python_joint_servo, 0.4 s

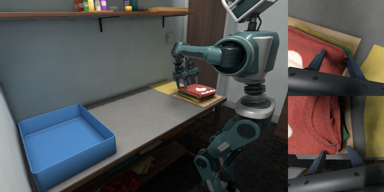R joints 70 45 -84 92 87 -91 -37, 433 -228 77, -25 2 -97, 96 -12 -25, 58. L joints 91 -10 -122 57 -57 73 140, 448 -69 76, -24 2 -97, 96 -12 -25, 58. Torso joints 409. Base. Camera -189 1084 570, 62 -68 -40, -75 -66 -4
right.servo_j([1.217, 0.787, -1.467, 1.601, 1.514, -1.596, -0.640])
right.gripper.move(0.058)
left.servo_j([1.595, -0.173, -2.125, 0.991, -1.003, 1.271, 2.444])
left.gripper.move(0.058)
torso.move(0.409)
base.move(0.000, 0.000, 0.000)

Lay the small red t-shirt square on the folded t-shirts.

right.servo_j([1.281, 0.806, -1.458, 1.640, 1.565, -1.649, -0.617])
right.gripper.move(0.061)
left.servo_j([1.667, -0.147, -2.092, 1.047, -0.980, 1.306, 2.468])
left.gripper.move(0.060)
